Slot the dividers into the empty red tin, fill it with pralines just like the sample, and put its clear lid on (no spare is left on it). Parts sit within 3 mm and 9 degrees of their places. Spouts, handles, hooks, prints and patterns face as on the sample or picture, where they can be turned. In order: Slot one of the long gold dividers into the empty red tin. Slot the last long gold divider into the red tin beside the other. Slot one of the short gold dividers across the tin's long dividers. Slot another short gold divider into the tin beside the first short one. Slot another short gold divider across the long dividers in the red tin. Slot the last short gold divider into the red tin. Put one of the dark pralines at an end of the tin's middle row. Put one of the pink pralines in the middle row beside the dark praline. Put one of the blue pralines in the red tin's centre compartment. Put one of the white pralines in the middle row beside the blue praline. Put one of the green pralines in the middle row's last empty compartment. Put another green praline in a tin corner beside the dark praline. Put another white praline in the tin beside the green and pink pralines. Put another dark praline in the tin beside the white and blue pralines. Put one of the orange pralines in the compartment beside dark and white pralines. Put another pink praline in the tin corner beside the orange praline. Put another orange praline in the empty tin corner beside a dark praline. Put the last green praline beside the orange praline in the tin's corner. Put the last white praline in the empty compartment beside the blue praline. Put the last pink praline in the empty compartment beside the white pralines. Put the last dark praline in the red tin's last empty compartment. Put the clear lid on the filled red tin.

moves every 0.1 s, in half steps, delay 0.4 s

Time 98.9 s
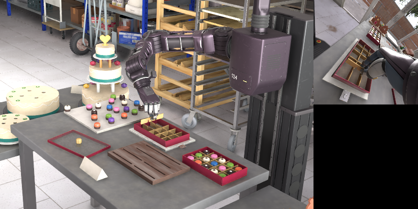C522 R499695700502600500555499417000t512531604i520543606m505545605r492534553l482533549e500645781

hold
R502498496
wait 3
R502500500496500498500
R500502502492502494500e505500512
R500502504488502493500
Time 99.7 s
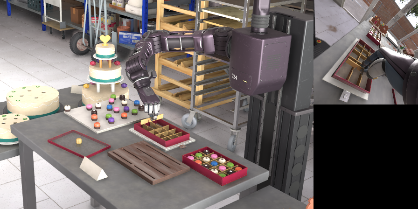C522 R499695699502600500555499417000t512531604i520543606m505545605r492534553l482533549e499645780

R500502504488500493500
R502508502492500494500
R504514500
R502516498
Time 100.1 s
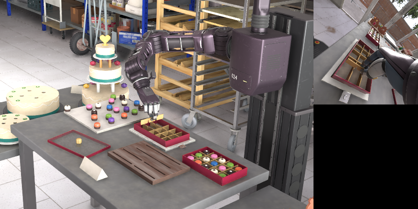C522 R499696699505600495555493416000t512531604i520543606m505545605r492534553l482533549e500645782

R502514498
hold
hold
R502500500
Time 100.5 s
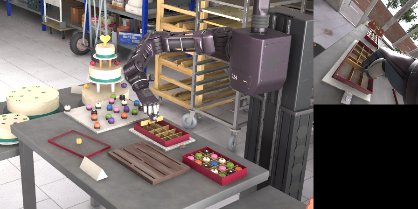C522 R499698700508599492554489417000t512531604i520543606m505545605r492534553l482533549e501647783

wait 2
R502500498502498498500t501505499i499497499m500497499r500500499l500500499
R500502498504496498500t501506499i499496499m500497498r500500498l500500498
R500506498
R502510500r500501498l500501498
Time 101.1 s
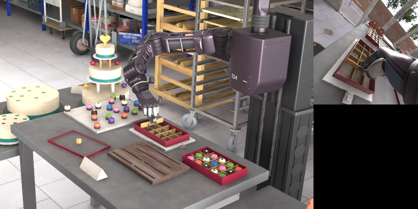C522 R499699700508599492554489417000t512531604i520543606m505545605r492534553l482533549e501647783

R502508500
hold
hold
hold
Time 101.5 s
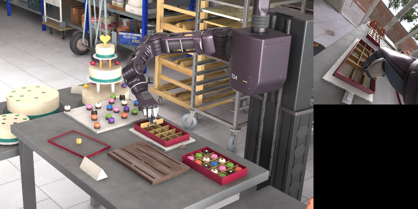C522 R499700700509599493556490418000t513531605i520543606m506544605r492534551l482533547e500648782

R502500498510502499500
R502500496518504501500
R502502494516502501500
R504504496
R504504500
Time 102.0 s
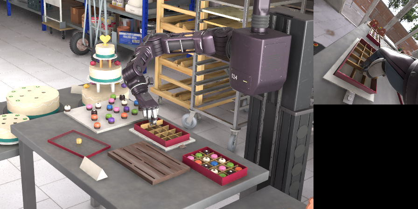C522 R499701700509599495555491417000t512531605i520542606m506544605r492535551l482534546e500648781

R502506500
R502508500
R502510498
R502510500
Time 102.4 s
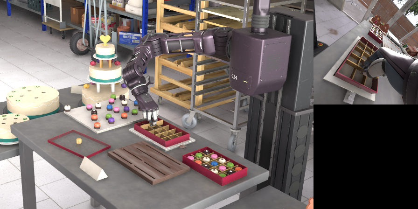C522 R499702699509600502555497416000t513531605i520542606m506544605r492535551l482534546e499647779

R502510500
hold
hold
hold
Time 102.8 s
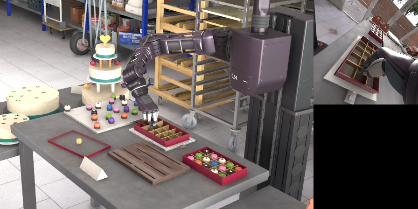C522 R499703699509600502555497416000t512531605i520542606m506544605r492535551l482534546e499648778

hold
hold
hold
hold
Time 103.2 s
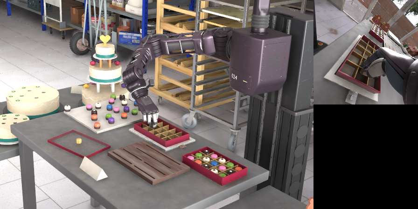C522 R499704700509600502555497416000t512531605i520542606m506544605r492535551l482534546e499649778

hold
hold
hold
Rt501503499i500499500m500499500
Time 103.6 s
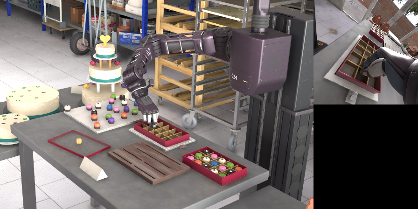C522 R499704700509600502555497416000t512531605i520542606m506544605r492535551l482534546e499649778

Rt500499500i500501500m500499500
Rt500498500i500502501m500502500
Rt500496500i500504501m500504500
Rt500496500i501508502m500505500
Ri500506500
Rt500500499i500508500r500500502l500499502
hold
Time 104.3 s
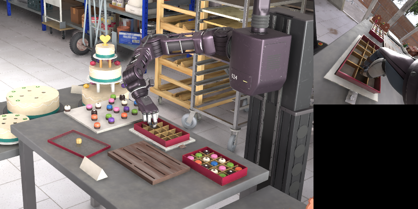C522 R499704700509600502555497416003t512529605i520544606m506546605r492535551l482534546e499649778

Rt500502500i499501499r500500502l500499503
Rr500500502
hold
Rl501500501
